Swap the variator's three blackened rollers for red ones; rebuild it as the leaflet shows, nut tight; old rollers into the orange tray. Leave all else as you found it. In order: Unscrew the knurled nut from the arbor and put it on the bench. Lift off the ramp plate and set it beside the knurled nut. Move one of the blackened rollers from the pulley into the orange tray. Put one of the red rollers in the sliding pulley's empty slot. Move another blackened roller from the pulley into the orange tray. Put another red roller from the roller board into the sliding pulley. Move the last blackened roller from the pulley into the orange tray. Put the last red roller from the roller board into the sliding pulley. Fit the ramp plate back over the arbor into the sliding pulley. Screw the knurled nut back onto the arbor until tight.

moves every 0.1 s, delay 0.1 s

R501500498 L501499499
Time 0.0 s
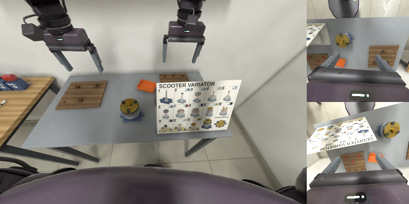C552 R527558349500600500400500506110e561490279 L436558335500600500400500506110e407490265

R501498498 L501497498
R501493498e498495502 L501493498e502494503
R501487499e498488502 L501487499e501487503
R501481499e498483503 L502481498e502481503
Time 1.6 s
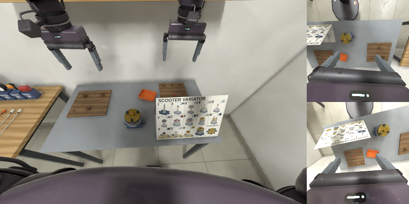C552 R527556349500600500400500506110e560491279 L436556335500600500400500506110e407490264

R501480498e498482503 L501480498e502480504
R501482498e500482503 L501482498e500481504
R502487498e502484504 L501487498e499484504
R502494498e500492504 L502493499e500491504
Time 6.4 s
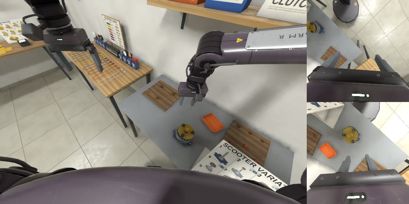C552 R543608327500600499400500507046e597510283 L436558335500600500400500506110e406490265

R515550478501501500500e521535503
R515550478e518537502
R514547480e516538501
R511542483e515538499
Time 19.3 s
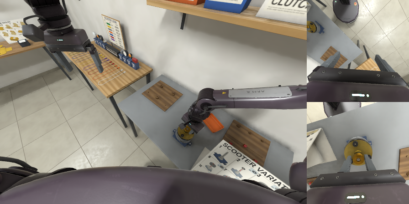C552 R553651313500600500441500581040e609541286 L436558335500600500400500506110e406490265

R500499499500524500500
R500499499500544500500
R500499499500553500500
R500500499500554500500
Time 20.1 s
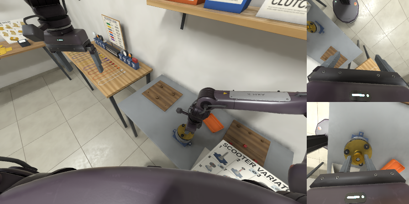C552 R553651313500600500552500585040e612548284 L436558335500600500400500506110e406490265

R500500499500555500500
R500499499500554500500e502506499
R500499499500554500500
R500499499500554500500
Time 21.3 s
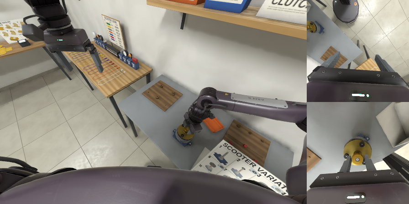C552 R553651313500600500499500400040e614557281 L436558335500600500400500506110e406490265

R499500499500555500500e498497503
R500499499500554500500
R500499499500554500500
R500500499500554500489e498497503
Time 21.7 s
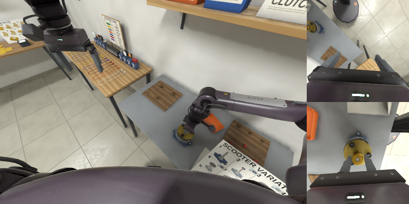C552 R553651313500600500432500426040e614557281 L436558335500600500400500506110e406490265

R500499499500554500500
R500499499500551500500e499501501
R500500498500531500500
R500499499501510500500
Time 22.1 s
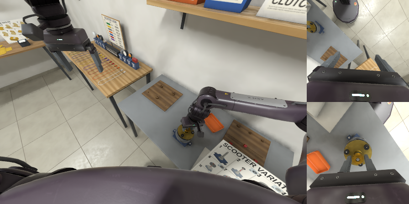C552 R553651313500600500400500499040e614557281 L436558335500600500400500506110e406490265

R500499499
R500499499500500500500
R500499499500500500495
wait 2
R500499499500477500500
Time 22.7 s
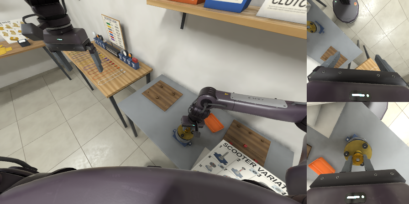C552 R553651313500600500400500508032e614557281 L436558335500600500400500506110e406490265

R500499499500454500500
R500499499500446500500e497493504
R500499499500446500500
R500499499500446500500
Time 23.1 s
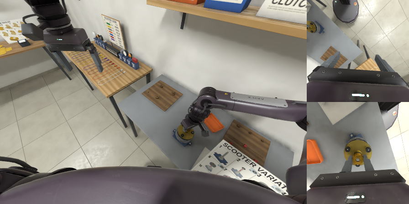C552 R553651313500600500411500454032e614555281 L436558335500600500400500506110e406490265

R500499499500446500500e497492504
R499499499500445500500
R499499498500445500500
R499499498500446500500e498491504
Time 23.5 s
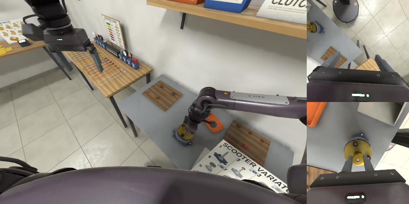C552 R553651313500600500485500401032e613552282 L436558335500600500400500506110e406490265

R499499498500446500500
R499499498500446500500
R499499498500445500500
R499499498500445500500e495491505
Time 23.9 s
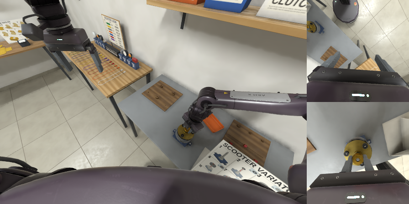C552 R553651313500600500554500416032e612549283 L436558335500600500400500506110e406490264

R499499498500446500500
R500499497500446500500
R500499497500446500500
R500499497500445500500e494489505
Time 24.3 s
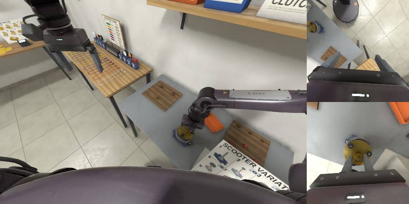C552 R553651313500600500599500483032e611545284 L436558335500600500400500506110e406490264

R500499497500445500500e495495504
R500499497500446500500e499502501
R500499497500446500500
R501499498500446500500e499500501
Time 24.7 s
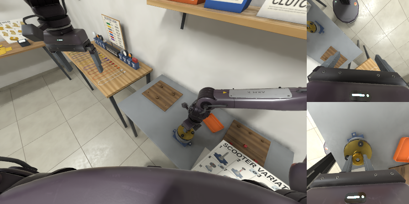C552 R553651313500600500578500562032e610543285 L436558334500600500400500506110e406490264

R501499498500445500500
R501499498500446500500
R501499498500446500510e499504501
R501499498500446500507
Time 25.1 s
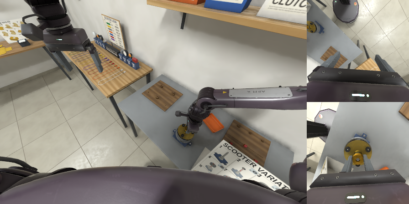C552 R553651313500600500507500600032e610542285 L436558335500600500400500506110e406490264

R501499498500450500500
R501499498500469500500
R501499499500489500500
hold
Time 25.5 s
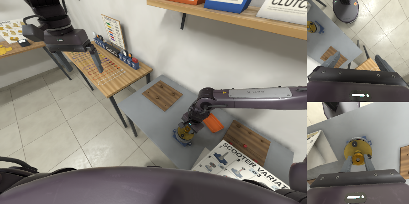C552 R553651313500600500441500581039e610542285 L436558335500600500400500506110e406490265

R500499500501504500500
R500499499500523500500
R500500499500544500500
R500500499500553500500
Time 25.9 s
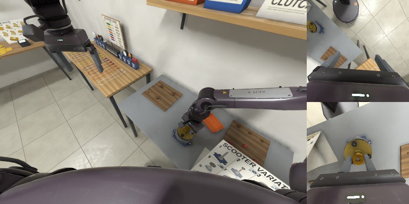C552 R553651313499600500454500589039e610543285 L436558335500600500400500506110e406490265

R500499499500554500500
R500499498500554500500
R500500498500554500500e500507499
R500500499500554500500
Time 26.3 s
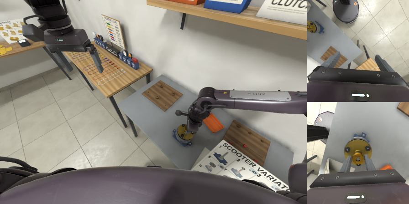C552 R553651313499600500534500594039e612548284 L436558335500600500400500506110e406490265

R500499499500554500500
R500499499500554500500
R500500499500554499500e501507500
R500500499500554499500
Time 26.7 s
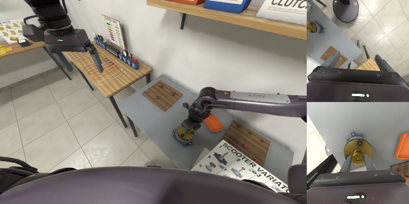C552 R553651313499600500596501529039e613552282 L436559335500600500400500506110e406490265

R500499499501554500500e499505500
R500499499501555500500
R500499499500555500500
R500500498500554500500
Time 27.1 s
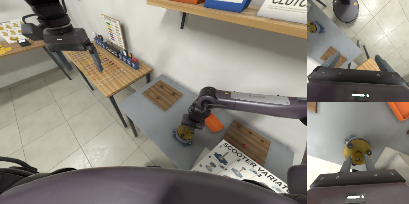C552 R553650313500600500591500458039e614553282 L436558335500600500400500506110e406489265

R500500499500554500500e501505499
R500499499500554500500
R500499499500554500500
R500500499500554500500e499497502
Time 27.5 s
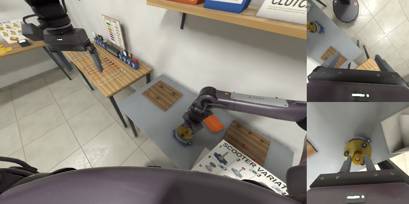C552 R553651313500600500520500402039e614557281 L436558335500600500400500506110e406490265

R500500499500554500500
R499499499500554500500e498501502
R500499498500554500500
R500499499500554500500e499497502
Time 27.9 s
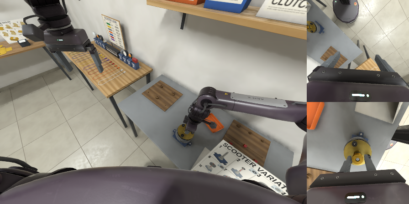C552 R553651313500600500449500414039e614556281 L436558335500600500400500506110e406490265

R500500499500555500489
R500499499500555500500e499501501
R500500499500550500500
R500500499501531500500
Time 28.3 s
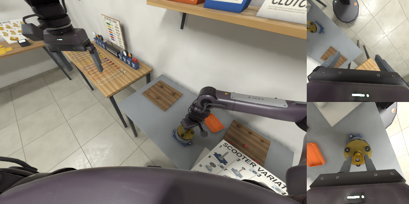C552 R553651313500600500401500490033e614557281 L436558335500600500400500506110e406490265

R500500499
R500500499500501500500
R500500499500500500494
hold
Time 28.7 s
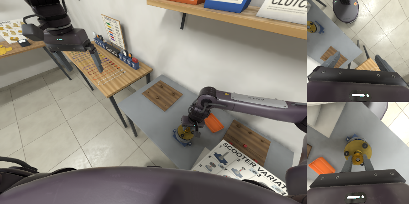C552 R553651313500600500400500508032e614557281 L436558335500600500400500506110e406490265

hold
R500500499500477500500
R500500499500454500500
R500500499500446500500e497493504
R500500499500446500500
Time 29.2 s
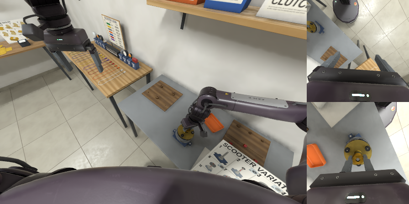C552 R553651313500600500407500464032e614557281 L436558335500600500400500506110e406490265

R500500499500446500500
R500500499500446499500e496494505
R499500499500445499500
R499500498500445500500
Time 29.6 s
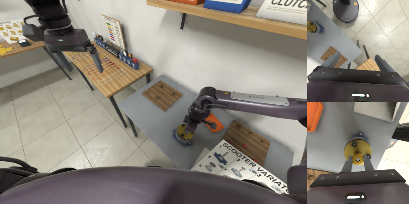C552 R553651313500600500464500407032e613553282 L436558335500600500400500506110e406490265

R499500498500446500500e497492504
R499500498500446500500
R499500498500445500500
R499500498500445500500
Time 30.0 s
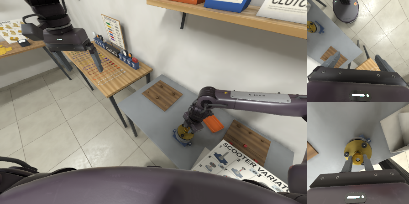C552 R553650313500600500554500416032e613549283 L436558335500600500400500506110e406490265

R499500498500446500500e495491505
R499500498500446500500
R500500497500445500500
R500500497500445500500
